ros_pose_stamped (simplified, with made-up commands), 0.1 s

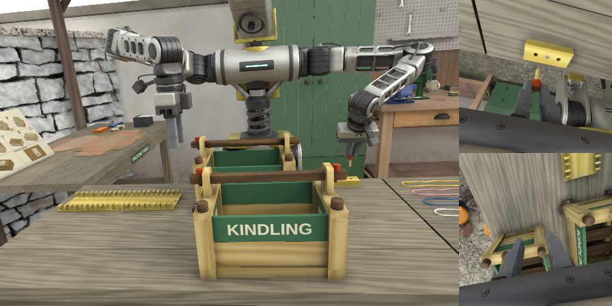R 489 -200 256, 0 0 -100, -100 1 0, 37. L 207 300 110, -46 0 -89, -2 -100 1, 14. Base. Camera 1173 2 433, -95 -10 -30, -9 99 -7
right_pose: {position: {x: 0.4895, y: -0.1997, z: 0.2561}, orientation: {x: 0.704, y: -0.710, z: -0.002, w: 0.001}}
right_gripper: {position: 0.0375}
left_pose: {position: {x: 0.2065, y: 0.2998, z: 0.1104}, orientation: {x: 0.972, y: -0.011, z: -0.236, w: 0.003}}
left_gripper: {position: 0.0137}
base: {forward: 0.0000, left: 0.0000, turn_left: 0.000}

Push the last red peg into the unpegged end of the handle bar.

right_pose: {position: {x: 0.4897, y: -0.1999, z: 0.2559}, orientation: {x: 0.704, y: -0.710, z: -0.002, w: 0.001}}
left_pose: {position: {x: 0.2173, y: 0.2733, z: 0.1606}, orientation: {x: 0.971, y: -0.116, z: -0.209, w: -0.012}}
left_gripper: {position: 0.0000}
base: {forward: -0.0002, left: 0.0000, turn_left: 0.000}
